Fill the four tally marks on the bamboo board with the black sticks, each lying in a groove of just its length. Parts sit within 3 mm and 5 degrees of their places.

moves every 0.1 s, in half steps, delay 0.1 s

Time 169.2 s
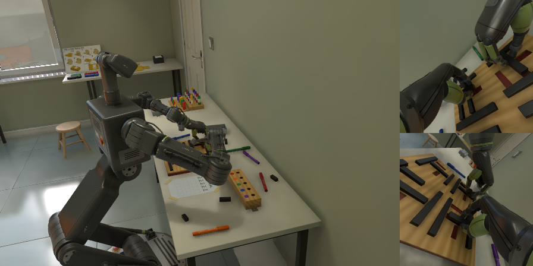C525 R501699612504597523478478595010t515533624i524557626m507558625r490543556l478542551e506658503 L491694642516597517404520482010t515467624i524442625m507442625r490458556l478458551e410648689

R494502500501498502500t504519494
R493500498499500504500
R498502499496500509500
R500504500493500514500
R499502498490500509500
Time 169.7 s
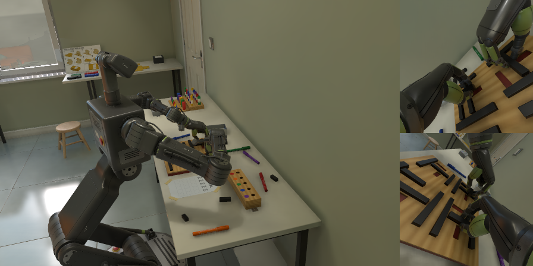C525 R500700612498598521479479595010t516533624i524558626m507558625r490543556l478542551e506658503 L491694642516597517404519482010t515467624i524442625m507442625r490458556l478458551e410648689

R498500494488500501500
R496502499481500497500
R495502505476500494500
R496502507478500496500
R497502505486500495500
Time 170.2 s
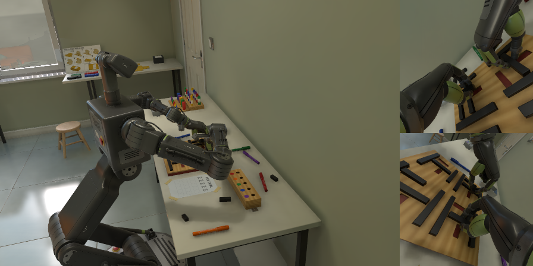C525 R501701612499600506480494598010t516533624i524558626m507559625r490543556l478542551e509656509 L491694642516597518404520482010t515467624i524442625m507442625r490458556l478458551e410648689

R497500503493500498500
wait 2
Rt502513496i498492498m499494498
R498498501t501505499i499497499m500498499
Rt500499500i500501500m500501500
R498496501t500497500i500504500m500503500
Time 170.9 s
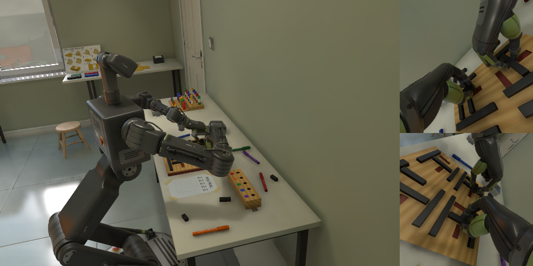C525 R500701612500600501480499598011t516533625i524558626m506559626r490543556l478542551e510655513 L491694642516597517404520482010t515467624i524442625m507442625r490458556l478458551e410648689

R499488498t500495500i500505500m500505500
R501476496t500499500i500503500m500502500r500499502l500499501
R504468482t500495500i500507500m500507500
R506466461500502500500t500497500m500505500r500498506l501498505
R513470432500506500500r500499504l501499503
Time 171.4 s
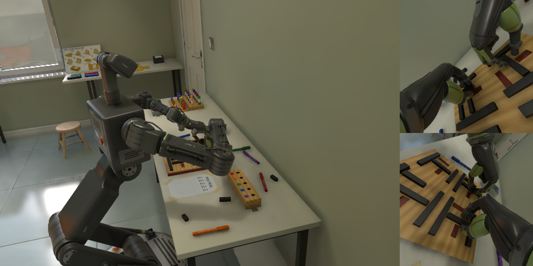C525 R501697610500600501480499598020t515529625i524564626m507564626r490542557l478541552e510654512 L491694643516597517404520482010t515467624i524442625m507442625r490458556l478458551e410648689

R517476410500508500500l501498504
R518480398500508500500r500500502l501498503e471466398
R519484392500508500500
R521488391500508500500r500500502l500500502
R519494393500508500500r500500502
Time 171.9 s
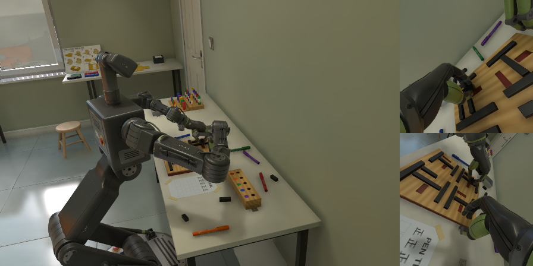C525 R506691586500600502486498599027t515526625i524568626m507568626r490541562l479538557e503646487 L491694642516597517404520482010t515467624i524442625m507442625r490458556l478458551e410648689

R519496393500508500500r500500502
R521498393500508500500r500500502l500501501
R521500393500508500500
R521498393498508501500
R521498393498508501500r500499501
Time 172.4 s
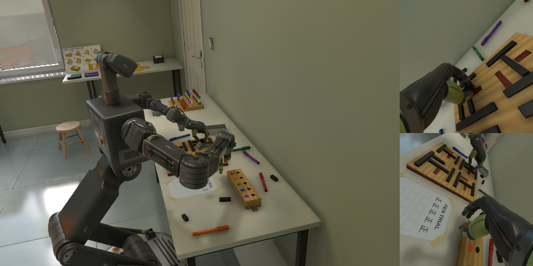C525 R512690557500600503494497600027t515526625i524568626m507568626r490541565l478539559e486633464 L491694642516597517404520482010t515467624i524442625m507442625r490458556l478458551e410648689

R520500395500508500500l501500501
R516504407500506500500e444464469
R514506422500506500500
R512510443
R506512461498502501500
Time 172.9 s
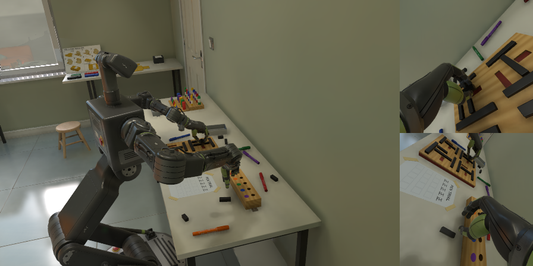C525 R517691530500600503501497600027t515526625i524568626m507568626r490540566l479539560e470622454 L491694642516597518404520482010t515467624i524442625m507442625r490458556l478458551e410648689

R501508481
hold
hold
hold
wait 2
R499498504
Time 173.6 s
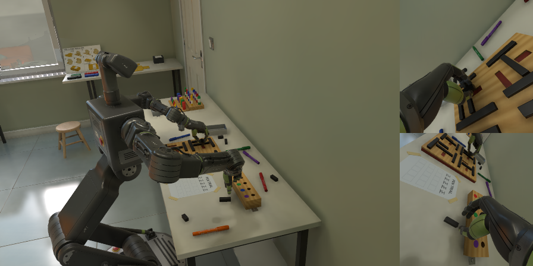C525 R518693525500600502502498600027t515526625i524568626m507568626r490540566l479539560e468620453 L491694642516597518404520482010t515467624i524442625m507442625r490458556l478458551e410648689

hold
hold
hold
R479520499 L501506498501498496500
R464542497499500498500 L504512493502498493500
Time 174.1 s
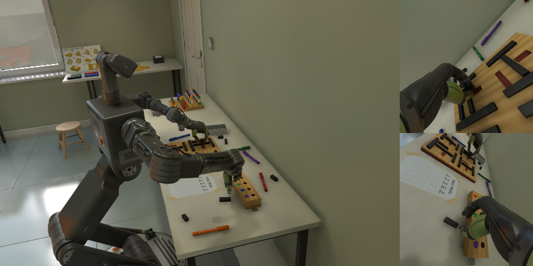C525 R518694525500600502502498600027t515526625i524568626m507568626r490540566l479539560e468621453 L491694642517597518404520482010t515467624i524442625m507442625r490458556l478458551e410648689

R472546497 L503514495
R490540501 L502512499499500498500
R497532503 L501514502
R499524502 L498514501
R498512501 L498508501
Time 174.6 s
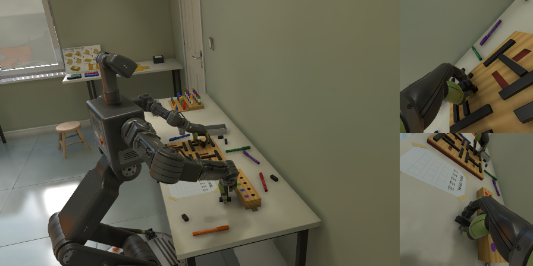C525 R513705525500600502502498600027t515526625i524568626m507568626r490540566l479539560e469621454 L492698641519596518404523481010t515467624i524442625m507442625r490458556l478458551e410651688

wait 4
Rt499500500
hold
hold
R498496501t499499500 L501500502t502484495i498509497m499508497r500499499
R498490501t500505500i500493500m500494500 L500502500
L501502496
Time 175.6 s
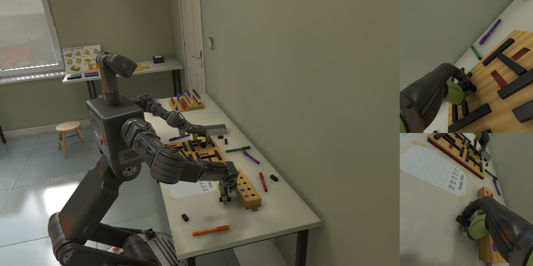C525 R513706525501600502502498600027t515526624i524568626m507568626r490540566l479539560e469621454 L492699641519596518404523481010t515467624i524442625m507442625r490458556l478458551e410652688

Ri500493500m500494500 L499502496498500499500
Rt500504500i500492499m500494500 L498502501485500498500
R501498502t500504500i500493499m500494500 L497504505474500497500
Rt500502500i500493500m500494500 L493504504480500501500
Rt500504499i499498499m499498499 L492504502490500509500
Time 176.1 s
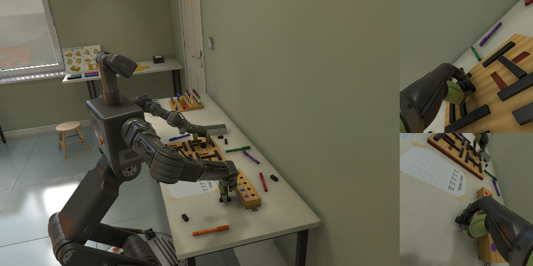C525 R513705525501600502502498600012t515531625i524558626m507559626r490540566l479539560e469621454 L492699641521597509405522479010t515467624i524442625m506442625r490457556l478458551e407653689

Rt501512496i498496498m499496497r500501498l500500498 L498506501493500520500e516480500
Rt502519494i498494497m499494496r500500497l500500497 L505506503494500524500
Rt502519494i498492497m500493496 L505506503495500520500
Ri499490496m500491496r500500497l501500497 L502504501495500514500
Rr500500497
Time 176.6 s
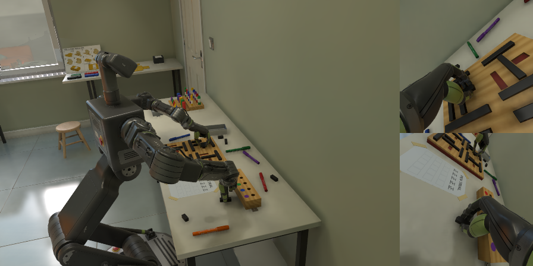C525 R513705525501600502502498600010t515533624i523558626m506558625r490540564l479539557e469621454 L492700641506600502403506478010t515467624i524442625m506442626r490457556l478458551e410649689

Rl501501498
Ri498491497r500500497l500500498 L498502501501500502500
R498498501
Rr500501497l500500498
R498496501 Lt502488496i499507497m499507497
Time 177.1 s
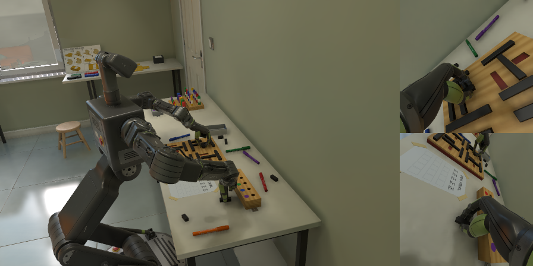C525 R513705525501600502502498600010t515533624i524557626m507558625r490540560l479539554e469621454 L492700641502600501403503478010t515467624i524442625m506442626r490457556l478458551e411648688

R498488501 Lt501496499i500502499m500502499
R499480504r500501498l500501499 L499502502t500501500i500499500m500499500
R494468516 Lt500503500i500497500m500497500
R490458534502498499500 L498498501t500505500i500495500m500495500
R485452560503496497500r499501499l500501499 L498490501
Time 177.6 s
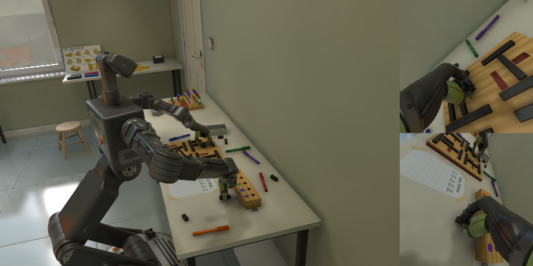C525 R513701526501600502502498600010t515533624i524557626m507558625r490541557l479540552e468620453 L492700641502600501403503478013t515468624i524440625m506440626r490457556l478458551e411648688

R480450582505494497500 L501478504t500506500i500494500m500493500r500501501l500501501
R477452593507492496500 L509466512500504500500t500503500r500503503
R475454600507492496500 L525460522500508500500r500500505l501502505
R474464604507494496500 L550460538499512498500r500501504l501501503
R475474606507494496500 L568466554500516500500i500499500r500500507l501501506e518470497
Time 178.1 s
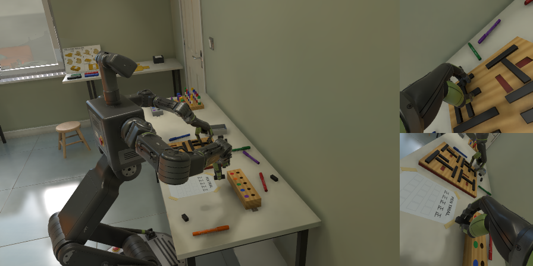C525 R508689548504600507496493600010t515533624i524557626m507558625r490542556l478541551e475625457 L495694644502600501402502480027t515474624i524433625m506432626r490459558l478459553e411645689

R473486609508494498500 L579478564500516500500r500501505e528474490
R473494609508494498500 L582490567499516498500r500500504l500501504e533486485
R473498609507494496500 L576500560499514498500r500500502
R473498607507492496500e566548584 L563504551499512498500
R473502607507492496500 L545510536499510498500
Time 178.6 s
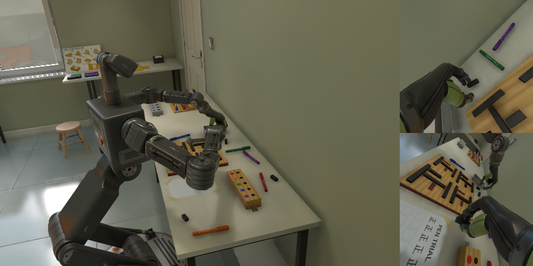C525 R502685577506599513490487599010t515533624i524557626m507558625r490542556l478541551e494641473 L516690660502600500400502495028t515475624i524432625m506432626r490460565l478461559e419640686

R473508607507494496500 L527512524499506498500
R472516605507494496500 L511508511
R474520602507494496500 L501502504502502499500
R477524591507494496500
R481524576506494498500
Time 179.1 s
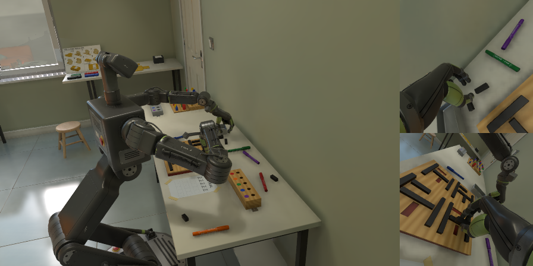C525 R495689607508598520483482597010t515533624i524557626m507558625r490542556l478541551e507653500 L523692666502600500400502501028t515475624i524432625m506432626r490460566l478461559e424642683

R486522556504496499500
R491518536
R494510516
R497502503502500499500
hold
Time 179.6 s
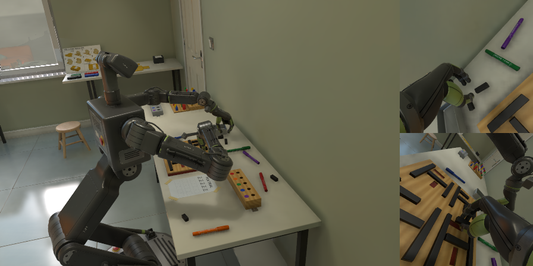C525 R492694621508597522480480596010t515533624i524557626m507558625r490542556l478541551e508660513 L523692666502600500400502501028t515475624i524432625m506432626r490460566l478461559e424641683

hold
hold
hold
R499498498 L498498499
Rt503518494m499492497r500501500 L497498497
hold
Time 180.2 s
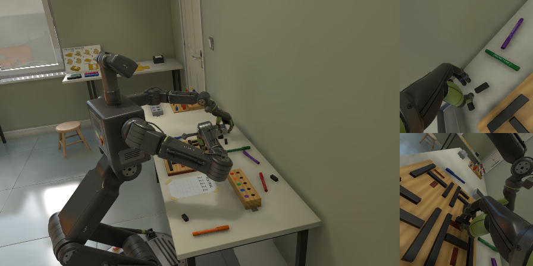C525 R492694621508597523480479596010t515533624i524557626m507558625r490542556l478541551e508660512 L523692666502600500400502501028t515475624i524432625m506432626r490460566l478461559e424642683

hold
hold
L501510487500498500500
L502522477
L503528472
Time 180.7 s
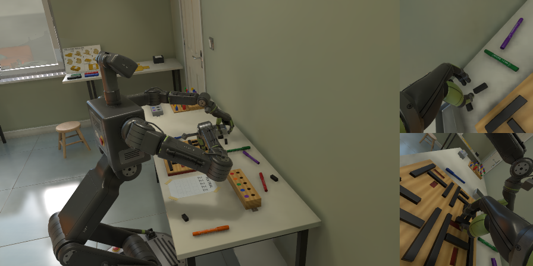C525 R492694621508597523480479596010t515533624i524557626m507558626r490543556l478542551e508660512 L523694664502600500400502500028t515475624i524432625m506432626r490460566l478461559e424642682

L503528474
L502532483
R498498499 L498534494
L498530499
L498524501
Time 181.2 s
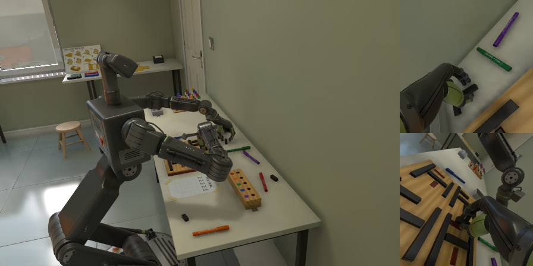C525 R492694620508597523480479596010t515533624i524557626m507558626r490543556l478542551e508660512 L524703660502600500400502500028t515475624i524432625m506432626r490460566l478461559e426647680

L498514499
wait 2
R500498500
L498502501
L498496501t500499501
L498490501e502490501
